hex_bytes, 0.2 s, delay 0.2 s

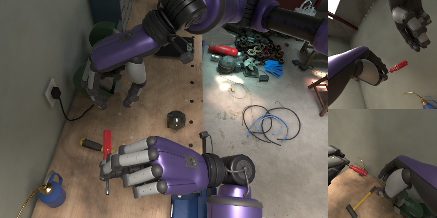R -126 614 466, -12 98 -16, -99 -13 -5, 45, tips 26 46 217, 41 117 220, 11 118 219, -17 70 115, -37 69 104. L -115 629 250, -93 34 -14, 34 94 4, 1, tips 26 -67 217, 41 -93 220, 11 -95 219, -17 -76 97, -39 -73 89. Camera 981, 3 81 58, 100 -3 0

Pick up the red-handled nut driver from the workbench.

8798337E67F87B27C7BA8800800800800800800800800800800800800800800800800800800800800800FFF800800800800800800800800800800800800800800800
